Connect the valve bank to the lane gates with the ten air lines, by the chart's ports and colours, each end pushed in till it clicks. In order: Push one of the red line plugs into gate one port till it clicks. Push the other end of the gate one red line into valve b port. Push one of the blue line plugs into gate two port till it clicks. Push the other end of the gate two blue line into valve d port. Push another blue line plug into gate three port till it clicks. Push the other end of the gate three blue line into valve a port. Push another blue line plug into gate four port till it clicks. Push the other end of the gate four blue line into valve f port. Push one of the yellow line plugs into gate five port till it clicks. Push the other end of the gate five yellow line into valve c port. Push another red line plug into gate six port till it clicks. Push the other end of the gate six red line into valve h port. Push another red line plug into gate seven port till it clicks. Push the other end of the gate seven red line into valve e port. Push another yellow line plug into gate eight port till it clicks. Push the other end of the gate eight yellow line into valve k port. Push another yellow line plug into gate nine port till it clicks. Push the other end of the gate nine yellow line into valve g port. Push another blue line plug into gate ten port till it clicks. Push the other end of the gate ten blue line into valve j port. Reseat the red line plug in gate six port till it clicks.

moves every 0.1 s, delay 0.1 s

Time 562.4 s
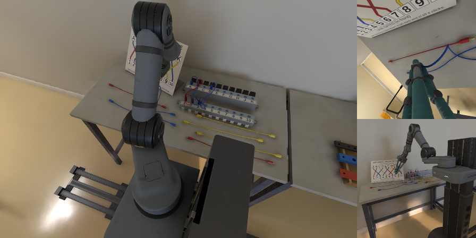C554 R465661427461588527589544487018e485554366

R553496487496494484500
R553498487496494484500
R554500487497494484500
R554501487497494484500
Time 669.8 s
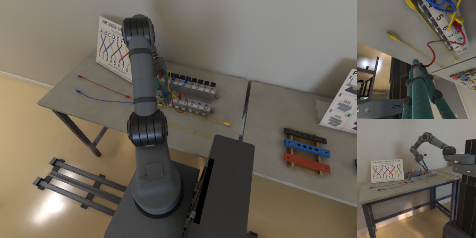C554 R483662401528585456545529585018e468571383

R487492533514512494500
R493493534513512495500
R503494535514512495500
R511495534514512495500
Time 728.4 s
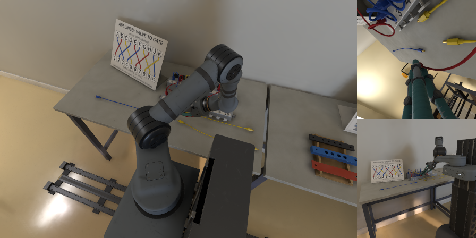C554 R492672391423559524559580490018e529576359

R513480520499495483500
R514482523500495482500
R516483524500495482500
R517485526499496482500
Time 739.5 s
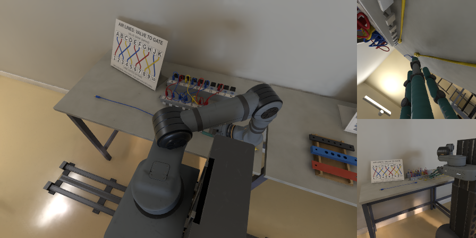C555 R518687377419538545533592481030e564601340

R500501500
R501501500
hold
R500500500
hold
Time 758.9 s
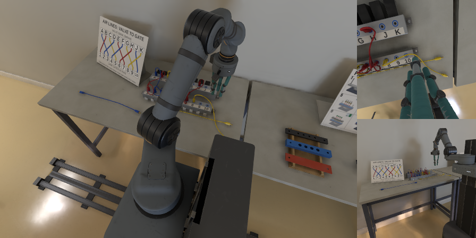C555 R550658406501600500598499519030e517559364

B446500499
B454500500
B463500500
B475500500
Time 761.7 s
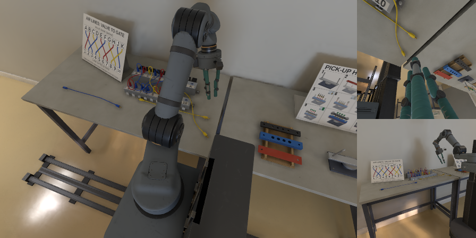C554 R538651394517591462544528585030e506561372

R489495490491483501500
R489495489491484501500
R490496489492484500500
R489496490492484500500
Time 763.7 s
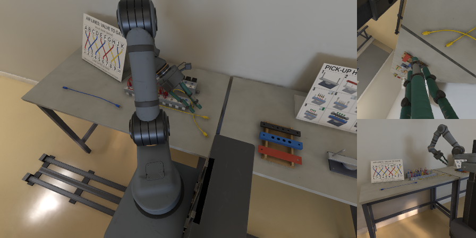C554 R520651375567566467446575539030e473554367

R500514496493485501500
R502517496494488501500
R501511498497493501500
R500503500499498500500
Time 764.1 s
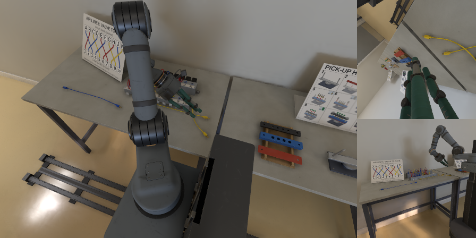C555 R520657373572564474440577522030e470556369

R500500500500500500500
hold
R501500500500501500500
R501502501500507500500
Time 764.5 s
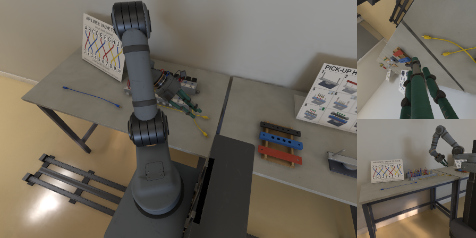C554 R520657373572564474440577522030e470556370

R502503503500514501500
R504506506500516501500
R506509507500516500500
R507511507500516500500
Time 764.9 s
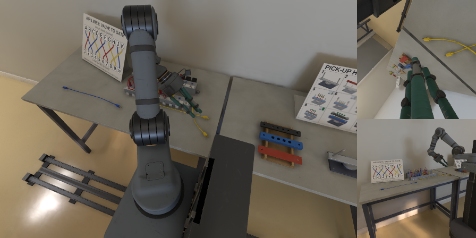C555 R521659376564564458446577535030e475562376

R508514507500516500500
R508519507501516500500
R509523506501516500500
R509528503500516500500
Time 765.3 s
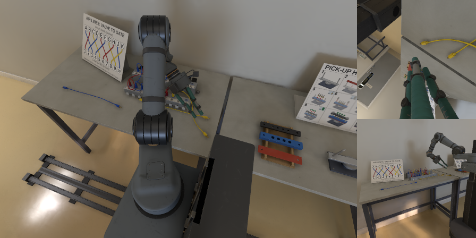C555 R525667379552564443457577547030e485573385

R508532500500515500500
R507533498501512500500
R505530496501509500500
R503518497
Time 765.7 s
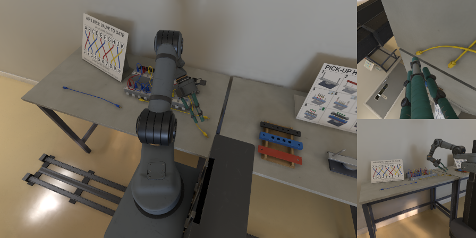C555 R528681378540564434467577554030e493588391

hold
hold
R499500500501500501500
hold
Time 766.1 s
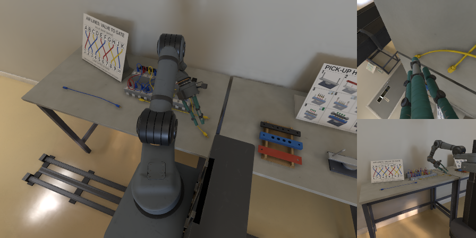C554 R528683378539564434467576555030e494589391

hold
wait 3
R500501500
hold
hold
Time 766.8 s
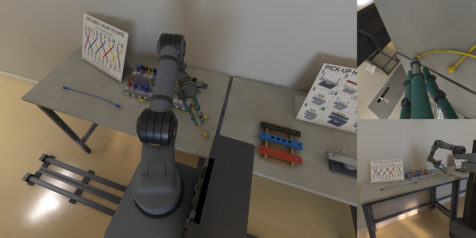C554 R528683378539565434467576555030e494589391

hold
R510508488501496500500
R518515477502493500500
R516517476501495500500
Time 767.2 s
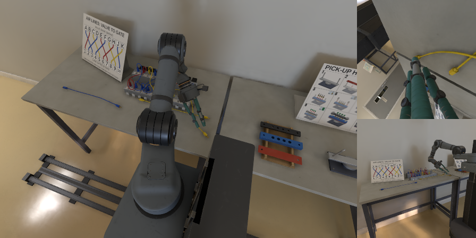C555 R532686372542565437464576554030e496587391

R510516484501498500496
R505513493
R501508500
R500504501500499500500
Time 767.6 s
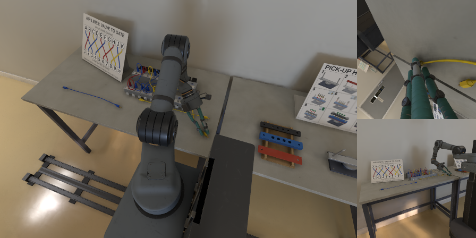C555 R535692368543566438463575554026e498590391

hold
R500501500
R500501500500500500495
hold
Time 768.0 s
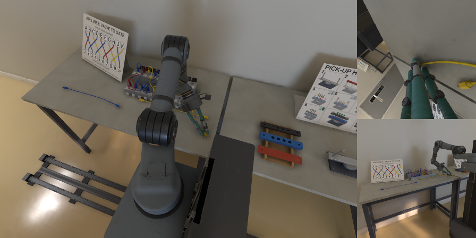C554 R535692368544566438463575554025e498590391

R500502500
hold
hold
R500501500500500500480
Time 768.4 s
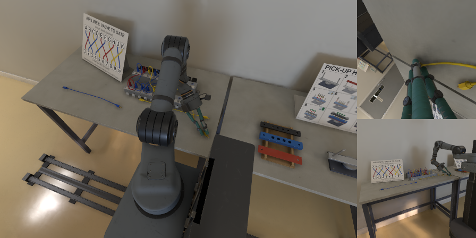C554 R535692368544566438463576554021e498590391

hold
hold
hold
hold
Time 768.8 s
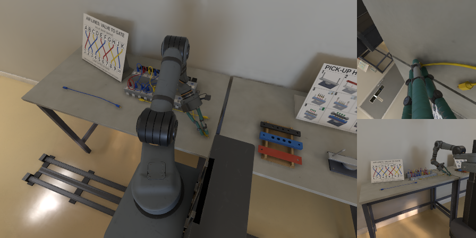C554 R535693368543566438463576554018e498591391

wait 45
R500499500
R500494500
R500488500
R500481500
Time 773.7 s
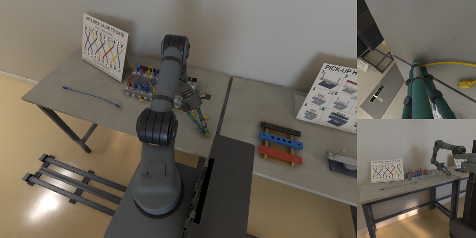C555 R535690368544566439463575554018e497588390

R500478500
R500486500
R500495499
hold
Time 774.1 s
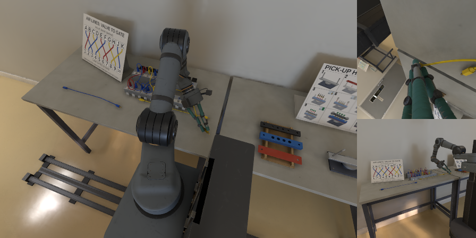C554 R535684368543566438463575554018e497583389

hold
hold
hold
R489486507503503499500
R478474514507506498500
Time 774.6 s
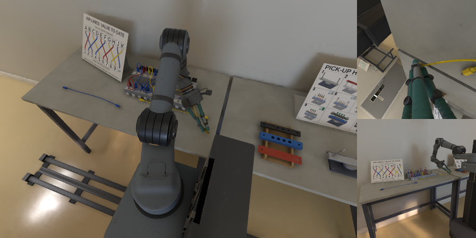C555 R533681369543566439464575556018e495581388

R471476517510509496500
R469484516511511495500
R469489517512512495500
R469490518512512495500
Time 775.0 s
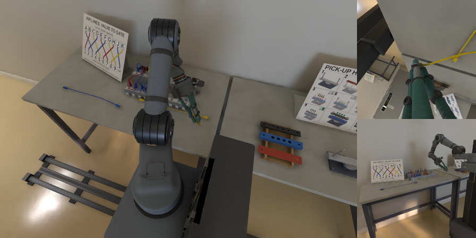C555 R520673377539574445479565573018e487571383

R469491518513512495500
R469493518513512495500
R469493518512512495500
R468493518512512495500
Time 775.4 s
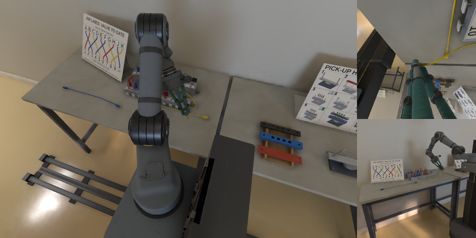C554 R506669385536581453499551586018e478567380

R469493518513511495500
R469493517513511495500
R468493518513512496500
R468494519513512496500
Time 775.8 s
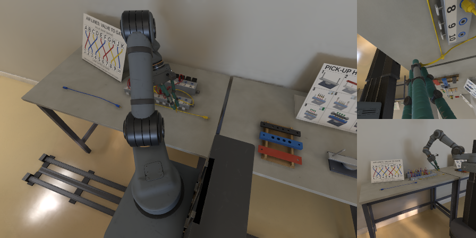C554 R492666393535586463518532593018e469564377

R469494519513511495500
R470493520513511495500
R470493521513512495500
R472493523513512495500
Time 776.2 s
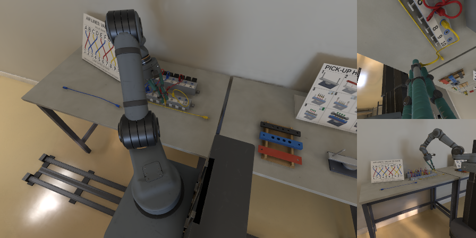C554 R478663402536590475537511592018e460563374

R475493526512511495500
R479492528512511495500
R485493531513511495500
R493493534514511494500
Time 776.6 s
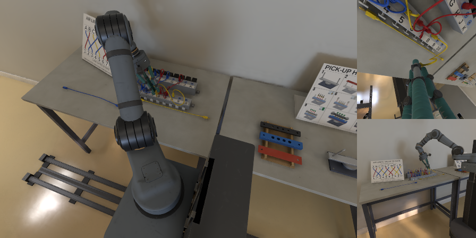C554 R469659415540591485553491584018e453567375

R504494534513511495500
R513495532513511495500
R522496529514511495500
R526497526514511495500
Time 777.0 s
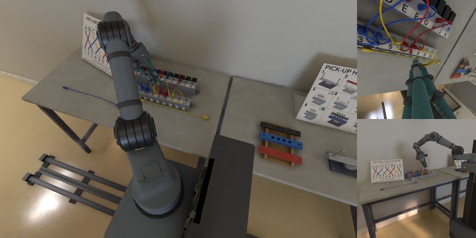C555 R474657428545589495565471570018e453571378

R529498521513511495500
R532499518513511494500
R534500516513511494500
R534500514513512494500
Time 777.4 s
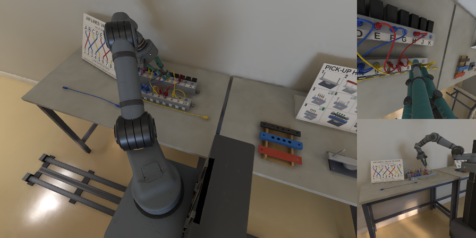C555 R488657437552585504573453550018e458573380

R534501512513512495500
R535502511513511495500
R537504511513511494500
R539507512512510494500
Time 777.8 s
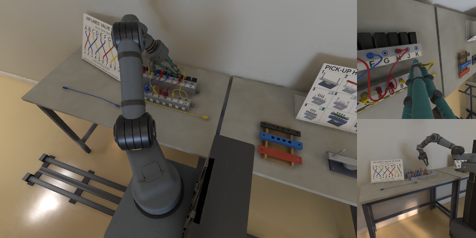C554 R504658442560579510576440525018e463574382

R538514512508507496500
R535520510505503498500
R524522506
R510520503501500500500
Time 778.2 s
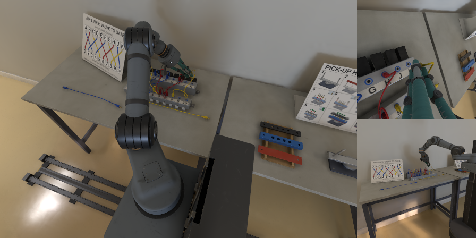C555 R518665446564576512575435515018e470581386

R501512501
hold
hold
hold
